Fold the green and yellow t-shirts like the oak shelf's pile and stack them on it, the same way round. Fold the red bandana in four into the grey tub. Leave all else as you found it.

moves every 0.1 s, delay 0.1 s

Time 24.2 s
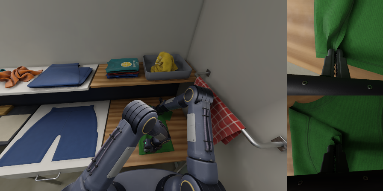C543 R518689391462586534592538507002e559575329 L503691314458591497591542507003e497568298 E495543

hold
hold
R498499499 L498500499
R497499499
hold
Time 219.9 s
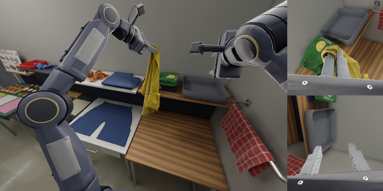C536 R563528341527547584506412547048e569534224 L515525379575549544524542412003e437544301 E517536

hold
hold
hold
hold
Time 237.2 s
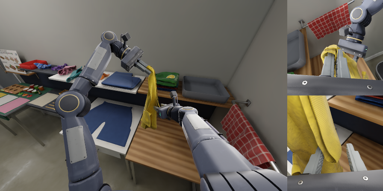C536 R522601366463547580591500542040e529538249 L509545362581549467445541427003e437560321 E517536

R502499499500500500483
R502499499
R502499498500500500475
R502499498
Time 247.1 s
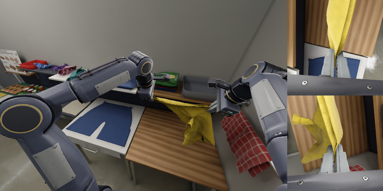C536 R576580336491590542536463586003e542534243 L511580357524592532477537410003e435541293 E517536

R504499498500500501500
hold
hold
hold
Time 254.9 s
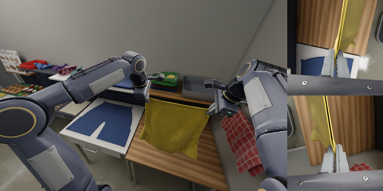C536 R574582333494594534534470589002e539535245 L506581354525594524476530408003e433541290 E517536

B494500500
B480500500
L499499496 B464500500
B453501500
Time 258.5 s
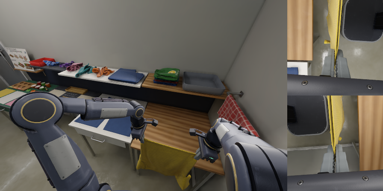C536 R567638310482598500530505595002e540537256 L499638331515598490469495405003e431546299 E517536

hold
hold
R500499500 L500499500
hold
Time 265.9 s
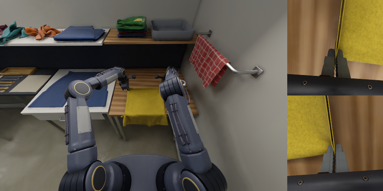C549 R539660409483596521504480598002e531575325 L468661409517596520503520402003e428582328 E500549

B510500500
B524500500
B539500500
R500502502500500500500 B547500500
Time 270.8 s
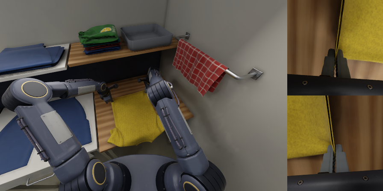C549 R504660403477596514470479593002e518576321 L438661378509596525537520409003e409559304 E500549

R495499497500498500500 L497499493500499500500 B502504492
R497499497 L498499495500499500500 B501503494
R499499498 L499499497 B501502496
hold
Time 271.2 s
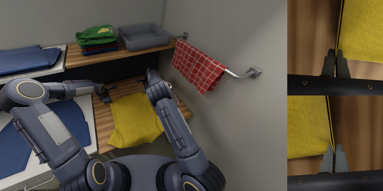C549 R502660402477596513467480592002e517576320 L436661375509597525539519410003e408558302 E500549

L500499499
hold
hold
hold
hold
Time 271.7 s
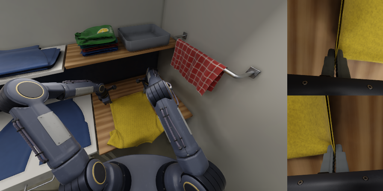C549 R502660402477596513467480592002e517576320 L436661375509597525539519410003e408558302 E500549

R496505511502500501500 L496505511502500501500
R492511523504501502500 L492511523503499501500
R490516528505501502500 L490514529503499501500
R491513526506501503500 L491512526503499502500
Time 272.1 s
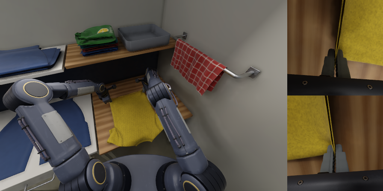C549 R499664408476596516468477592002e518581323 L433664382508596527540522411003e408561305 E500549

R491510522507501503500 L491510522504500502500
R493509519506501503500 L493508519504499502500
R494507515506501502500 L494506515504499502500
R497505512505501502510 L497504512504499501504
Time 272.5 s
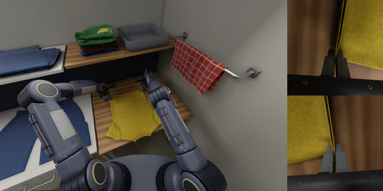C549 R496669417473593524470468590002e520591327 L430669391505595531540527412003e408567310 E500549

R498502507504501502505 L498502507503500501500
R500501503502500501508 L499501503502500501508
L500500501
R500500500501500500500
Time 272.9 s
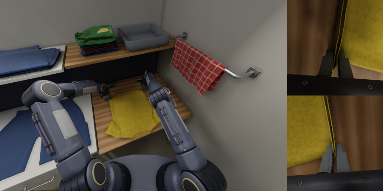C549 R495670420471592528472464589005e520593328 L429670394504594535540530414011e409569312 E500549

L501499500500500500497
hold
hold
hold
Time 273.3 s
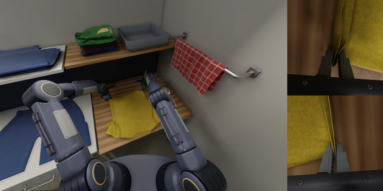C549 R494670420471591529472463589008e520594328 L429670394504594535540530414011e409569312 E500549

hold
L501499499500500500505
hold
hold
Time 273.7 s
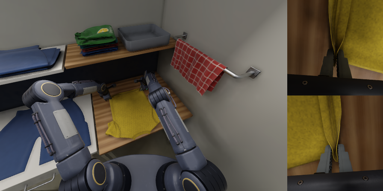C549 R494670420471591529472463589010e520594328 L429670394504594535540530414006e409569312 E500549

hold
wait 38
R501499499500500500506 L500498499500500500505
hold
hold
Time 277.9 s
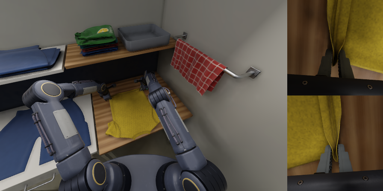C549 R494670420471591529472463589010e520594328 L429670394504594534540530413011e409569312 E500549

hold
hold
hold
hold
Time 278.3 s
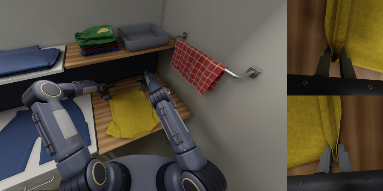C549 R494670420471591529472463589010e520594329 L429670394504594534540530413016e409569312 E500549

hold
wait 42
R501499499500500500506 L501499500500500500506
hold
R500499501500500500507 L500500501501500500508
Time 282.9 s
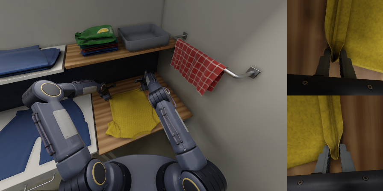C549 R494670421471591529472463589016e520594329 L429670394504594534540530413016e409569312 E500549

R498499506501500501500 L498499506
R496498511503500501500 L496498511
R495497516504501501500 L494497516
R494497518504501502500 L493497518
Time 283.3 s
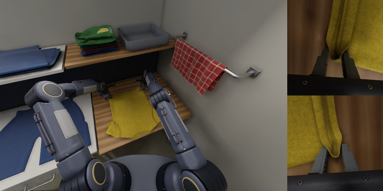C549 R493670423471591530472462588023e521598330 L428670397504594535540530414024e409571313 E500549

R495497515503502502500 L493496517499499500500
R496495508501504503500e517534507 L496495511499495500500
R497493502500507504503e509517503 L498494505499491499503
R499491499498509504500e503504501 L500493501499488498500
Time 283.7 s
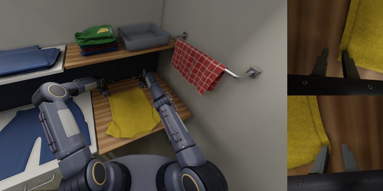C549 R491669430470589535477458588023e527611333 L425669404503594534544529415024e409575316 E500549

R500489497497511504504e497492500 L499492500498486497500
R500487495496511505500e490477495 L499491499497486497500
R500485492496512505500 L498490499498485497500
R501483488496511505500 L498490498498485497500
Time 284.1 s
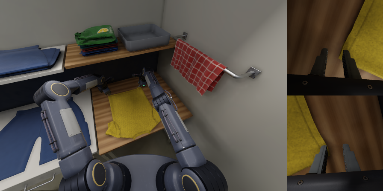C549 R490664429469588535494461592027e526608332 L424666404501595531561524424027e412574317 E500549

R502481485496511505500 L498489498498486497503
R503480482496511504500 L498488498497486497500
R503482481496510503503 L499489499498487498500
R503489487498506502500 L500493499499492499500
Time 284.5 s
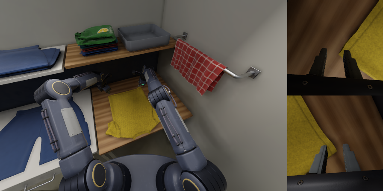C549 R490658425469588535509466594027e520591327 L423662404499596528575520436030e414571317 E500549

hold
hold
R500499499500500500500
R501499498
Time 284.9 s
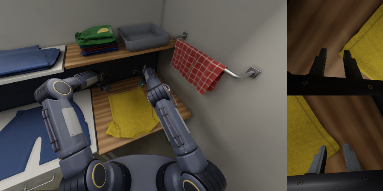C549 R491656422469588535515468594030e518585325 L423661404498596527579518442030e415571317 E500549

hold
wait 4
L501498498
R502499498
hold
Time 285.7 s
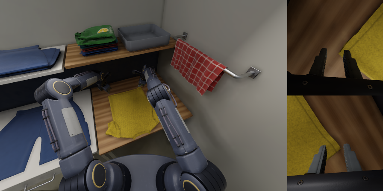C549 R491656421469589535515468594030e518585325 L423661404498596527579518441030e415571317 E500549

hold
hold
E504499
E521495
E544491
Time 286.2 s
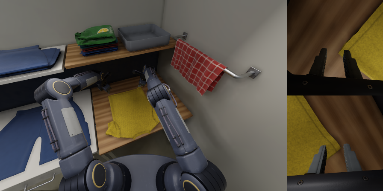C549 R492656421469589535515468594030e518584325 L423661404498596527579518441030e415570317 E500549

E558488
E553489
hold
hold
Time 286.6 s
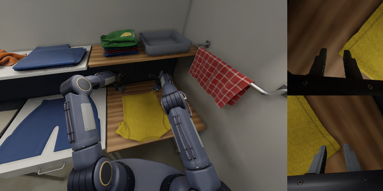C547 R528656419477589540533468589030e536585319 L458661415503596527566518427030e433571331 E511546

hold
hold
hold
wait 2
R499498493498503501500 L501500498500495499500
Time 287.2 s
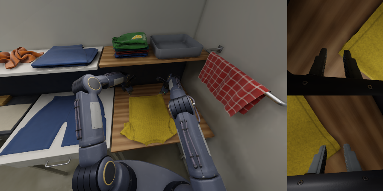C546 R539657417479589541538468587030e541586316 L468662417505596527562518424030e439571334 E514546

R498496488497506502500 L501502498500489498500
R497495485496508502500 L501502497500486497500
R498495485496508502500 L501503497500486497503
R498496485496507502500 L501502497500486497500
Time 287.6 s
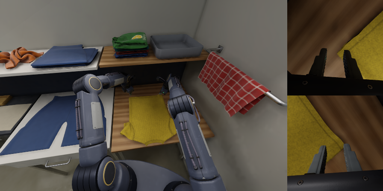C546 R538656413480590540544472585030e538582315 L469663416504596527571516432030e440571334 E514546

R497495485496507502503 L501502497500486497500
R498495485496507502500 L500502497500486497500
R497496485496507502500 L501503497500486497500
R498496485496508502500e490495495 L501503497500486498500
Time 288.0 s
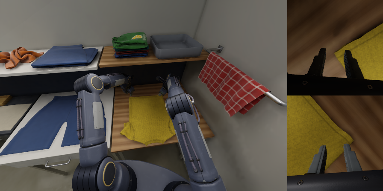C546 R537654407481591536554478581030e535577312 L469664415503596528584513448033e442570334 E514546

R497495485496508502500 L502502497500486498500
R497495485496508502500 L500502497500486497500
R497496485495507502500 L501502497500486497500
R498496485495507502500 L501503497500487497500
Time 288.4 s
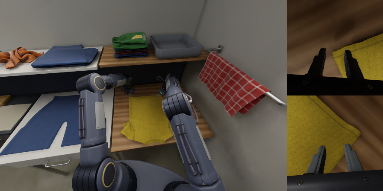C546 R535652402483593533563485576033e531573309 L469665415501596528594509466033e445569334 E514546

R498495485496507502500 L502503498500487497503e503503502
R497495485496508502500 L500503498500486497500
R497496485496507502500 L500502497500486498500
R498496485496507502500 L501502497500486498500
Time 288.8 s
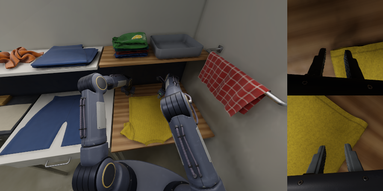C546 R534651396483594529571491570033e529570306 L469667414499596528599505485033e446569335 E514546

R498495486496507502503 L502502497500486497500
R497495486496508502500 L501503497500486497500
R497496486496507502500 L500503497500487498500
R498497490 L501501498500492499500
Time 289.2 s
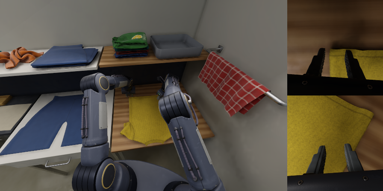C546 R533649391484595526579497562033e527567303 L469668413497596527600501505036e449569335 E514546

R501499495499502500500
hold
R500499499500500500500
hold
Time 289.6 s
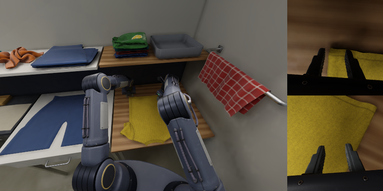C546 R532649388484596524581499558036e526566302 L469669413496596527599500512036e450569335 E514546

hold
hold
Le493503501
Le485507503
Le479511503
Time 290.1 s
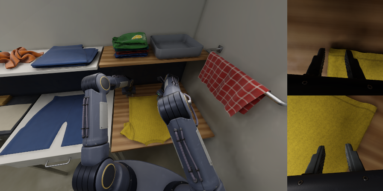C546 R532649388484596524581499559036e526566302 L469669413496596527599500512036e449569335 E514546

Le478513503
Le477515503
L501499499e477517504
Le478519504
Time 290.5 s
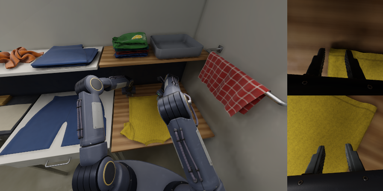C546 R532649388484596524581499559036e526566302 L469669413496596527599500512036e441574336 E514546

Le479519503
Le480521503
Le481523503
Le482526503
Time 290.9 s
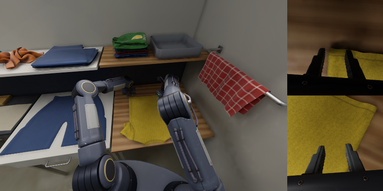C546 R532649388484596524581499559036e526566302 L469669413497596527599500512036e432581337 E514546

Le483527502
Le485529502
Le487530502
Le492523502
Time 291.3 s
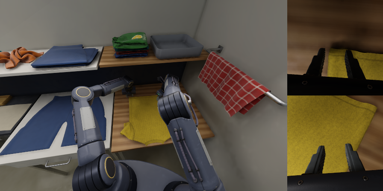C546 R532649388484596524581499559036e526566302 L469669413497596527599500512036e424592338 E514546

hold
hold
R501500499
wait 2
R498499498
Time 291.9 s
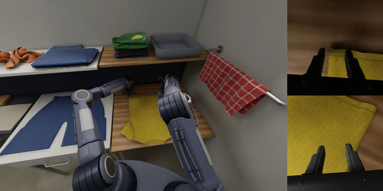C546 R533649388484596524581499559036e526566302 L469669413496596527599500512036e422597338 E514546

R492500495499502501500
R483502490497504501500
R473505484495506501500e490499494
R464506479494508501500e490495491
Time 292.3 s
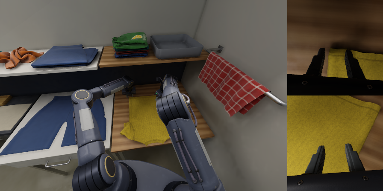C546 R529650387483596523582501557036e524566301 L469669413496596527599500512036e422597338 E514546

R455507472493510501500e487493488
R449508466492511500500e484493485
R446509461492511499500e483494483
R443509455492512499500e482493481
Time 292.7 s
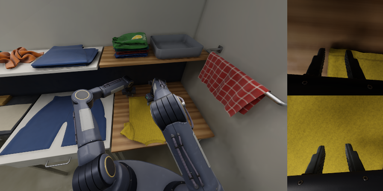C546 R511653376485598515589507545036e518563296 L469669413497596527599500512036e422597338 E514546

R444508451493512498500e482493479
R447507449494511497500e483493479
R449507447495510496500e484493478
R454506447497510496500e485494479
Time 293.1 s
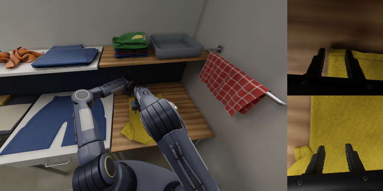C546 R488657357490599507595507529036e511560287 L469669413497596527599500512036e422597338 E514546

R462505452498509496500e488495481
R467504455499507496500e490496482
R474503462500505497500e492497486
R481503469500504498500e494498489
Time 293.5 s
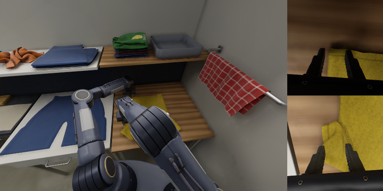C546 R471659338497600505599502517036e506557278 L469669413497596527599500512036e422597339 E514546

R488501479500503499500e496499493
R494500488
hold
hold
